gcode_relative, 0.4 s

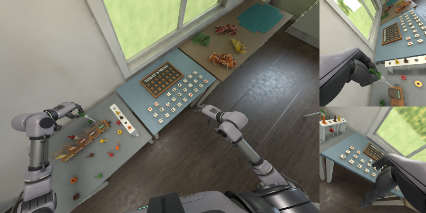R 351 -329 1092, 0 0 -100, 91 42 0, 96, tips 15 -12 123, 26 105 124, 5 106 125, -16 106 122, -40 102 103. L 504 419 1164, 1 -1 -100, -86 50 -2, 3, tips 15 -36 124, 21 -56 126, 5 -51 124, -12 -43 56, -28 -40 51. Base. Camera 215 -11 1789, 36 -7 -93, -20 -98 0

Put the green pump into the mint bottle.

T2 G91 G1 X6.7 Y34.0 Z-16.7 A-0.3 B-0.3 C0.4 S0.0
T2 M100 (middle) 0.0 1.0 -0.1
